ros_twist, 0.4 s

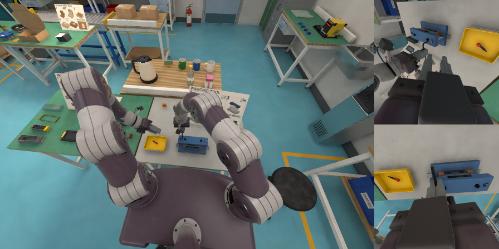R 446 86 158, 0 0 -100, 11 -99 1, 5. L 379 226 237, 10 -63 -77, 16 78 -61, 24. Base. Camera 12 10 913, 54 5 -84, 10 -99 0

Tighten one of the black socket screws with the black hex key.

right_twist: {linear: {x: -0.004, y: -0.053, z: -0.008}, angular: {x: -0.01, y: -0.04, z: -0.37}}
right_gripper: {position: 0.000}
left_twist: {linear: {x: 0.000, y: 0.000, z: 0.000}, angular: {x: 0.00, y: 0.00, z: 0.00}}
left_gripper: {position: 0.024}
cmd_vel: {linear: {x: 0.000, y: 0.000}, angular: {z: 0.000}}
